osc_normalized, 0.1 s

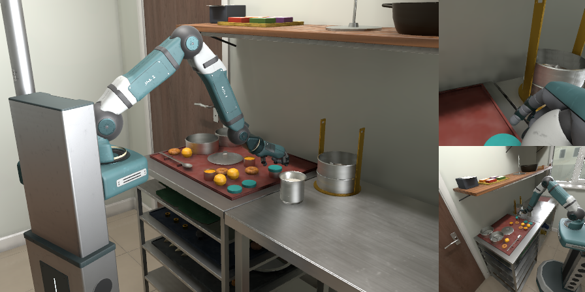R 629 -254 63, 55 23 -80, 43 -90 4, 42, tips 15 8 124, 15 86 126, 6 43 74. Base. Camera -692 -980 636, 76 57 -32, 59 -80 -2

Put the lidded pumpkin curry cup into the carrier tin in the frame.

[-0.001, 0.000, -0.003, 0.035, -0.048, -0.039, 0.14, 0.000, 0.000, 0.000, 0.000, 0.000, 0.000, 0.000, 0.000, 0.000, 0.000, 0.000, 0.000]
